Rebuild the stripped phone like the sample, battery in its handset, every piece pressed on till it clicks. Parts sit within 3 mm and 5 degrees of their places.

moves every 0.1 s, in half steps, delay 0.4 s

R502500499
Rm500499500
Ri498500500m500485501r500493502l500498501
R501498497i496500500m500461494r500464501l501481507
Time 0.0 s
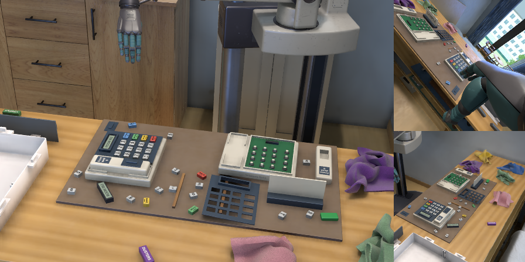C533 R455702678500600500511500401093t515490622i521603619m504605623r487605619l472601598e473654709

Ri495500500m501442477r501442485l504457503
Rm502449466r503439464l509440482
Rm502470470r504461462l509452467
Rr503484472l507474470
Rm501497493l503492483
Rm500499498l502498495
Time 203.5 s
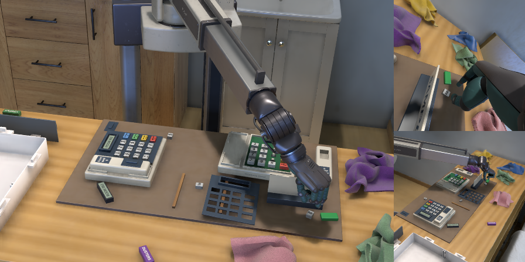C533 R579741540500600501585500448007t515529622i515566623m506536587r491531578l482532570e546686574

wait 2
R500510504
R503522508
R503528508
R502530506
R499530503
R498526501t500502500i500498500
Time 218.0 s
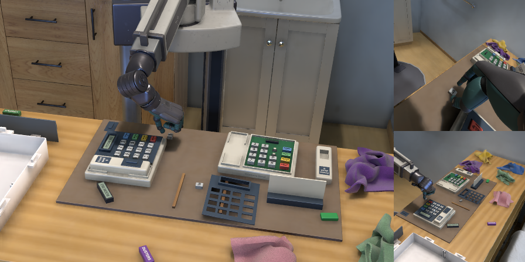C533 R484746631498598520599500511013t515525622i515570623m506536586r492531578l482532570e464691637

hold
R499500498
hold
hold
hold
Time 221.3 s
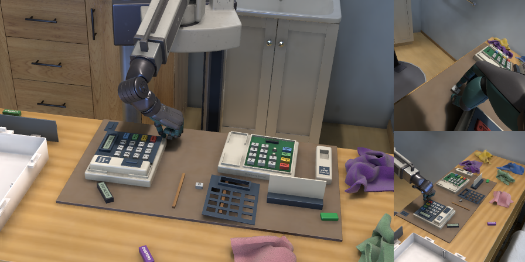C533 R485751631498598521599500511005t515530622i516563622m506536586r492531578l482532570e465695636

Rt500503499i500502500
Rt500507498i500497500m500499498r500499498l501500499
Rt501512496i501493499m500498496r500499496l501499496
Ri501491498m500498496l502499496
Rt501510497i501489498m500498496r500499496l502499496
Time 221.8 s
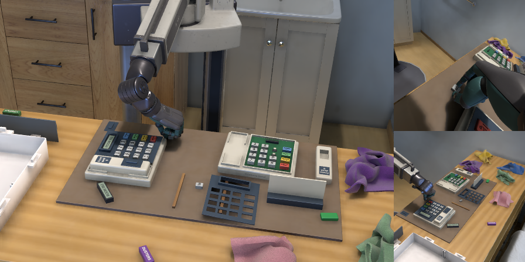C533 R485751631498598521599500511001t515535622i516565622m506536586r492531578l482532570e465695636

Rm500498496r500499496l501499496
Rm500499496r500499496l501499496
R500502500t502512496i502488497m501499496r500499496l501499496
Ri502490498m501499496r500499496l501500496
Rm500499496r500499496
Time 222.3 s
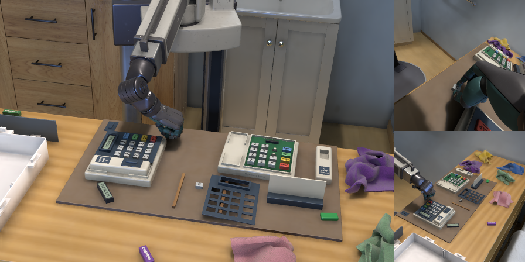C533 R485751631498598521599500511000t515538621i516565623m506534582r492530575l483531566e465695636

Rm500499496r500499496
Ri501489498m500499496r500499496l500500498
Rm500499496r500500496
R501492497
R502472496498500501500m500500497l500501500
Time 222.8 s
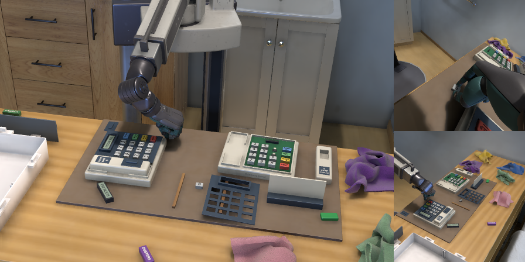C533 R485751631498598521599500511000t515538622i516564623m507533577r492529569l484530559e465695637

R518456484496506500500
R544446465492518498500m500501498r500500497
R570446446489530498500
R589456432486538497500
R601468424486546497500
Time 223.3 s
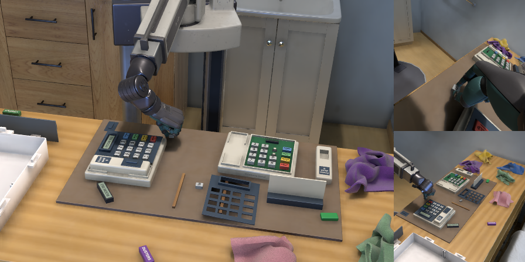C533 R485748631497598521599500511000t515538622i516564623m507532572r492528566l483530557e465693637

R604476425486552497500
R608482424487560499500
R609488426487566499500
R609494433489572498500
R608498446491578496500
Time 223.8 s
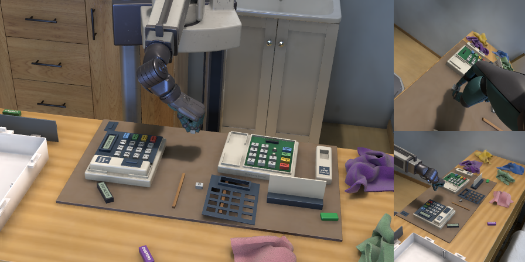C533 R504736616502599511599500483000t515538622i516564622m507533570r492528564l483531556e478682636

R601500465494578494500
R594502481495580492500
R586504498495578489500
R580506514496574486500
R569508520497566483500
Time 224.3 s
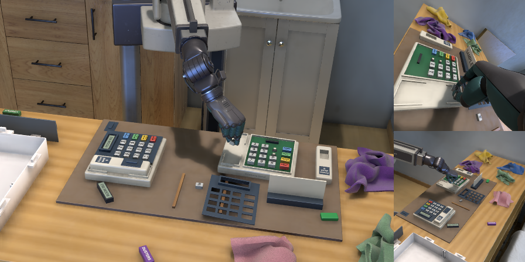C533 R533733598505600501570497429000t515538622i516564622m507533570r492528564l483531556e505680639

R554512522497554483500
R541518519498540485500
R524522511498524489500
R512520504498512494500
R503510501500504496500
